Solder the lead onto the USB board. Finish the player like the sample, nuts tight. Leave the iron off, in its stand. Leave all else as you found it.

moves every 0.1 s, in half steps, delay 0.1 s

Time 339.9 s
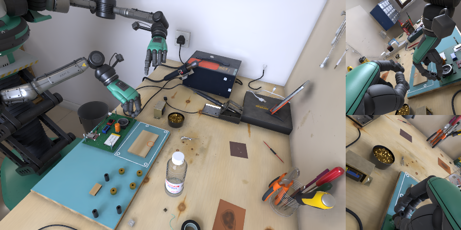C540 R471627397508600498591492459002t515540624i524557625m506557625r490542556l478542551e376593356 L486601428498594465505535594000t532422595i529390621m506459564r490463559l478463554e424566516

R500510500
R500510500
R500510500
R500510500
R498510501
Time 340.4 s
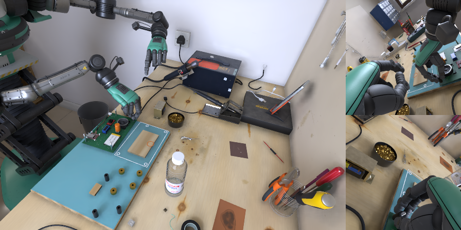C540 R471630397507600498591492459002t514539625i524556625m506556625r490543556l478542551e375594357 L486601428498594465505535594000t532422595i529390621m506459564r490463559l478463554e424566516

R498510501
hold
hold
R500500500
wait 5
Rt501505498i499497499m500497499
Rt500501500i500499500m500499500
Rt500499500i500501500m500501500
Rt500499500i500502500m500502500
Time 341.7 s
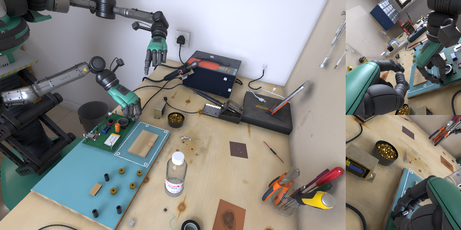C540 R471631397508600498591492459005t514537625i524558625m506558626r490543556l478542551e375594357 L486601428498594465505535594000t532422595i529390621m506459564r490463559l478463554e424566516

Rt500498500i500502500m500502500
Rt500497500i500503500m500503500
Rt500492500i500507500m500507500r500499502l500499502
Ri500505500m500505500r500497504
Rt501496500i500502500m500502500r500498506l501498506
Rr500499503l500499503
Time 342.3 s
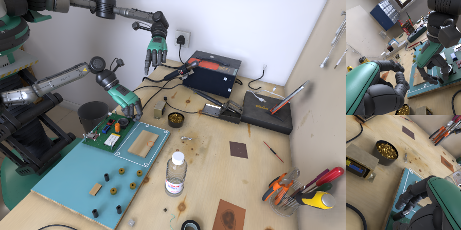C540 R471631397508600498591492459019t514530625i524564625m506564626r490540560l478541554e375594357 L486601428498594465505535594000t532422595i529390621m506459564r490463559l478463554e424566516

Rr500500502l501498503
Rt501500499r500500502l501499503
Rl501499503
Rr500500502
Rm501500500r500500502l500500502
R498488501r500500502l500500501
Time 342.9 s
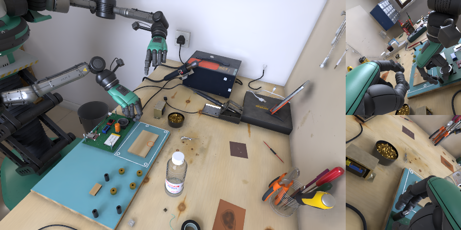C540 R471631397508600498591492459018t515530624i524563625m506563626r490540564l479539559e375594357 L486601428498594465505535594000t532422595i529390621m506459564r490463559l478463554e424566516

R498460501
R498438486t500498500i500502500m500502500
R494436456500502500500
R489452422
R485474400501504502500
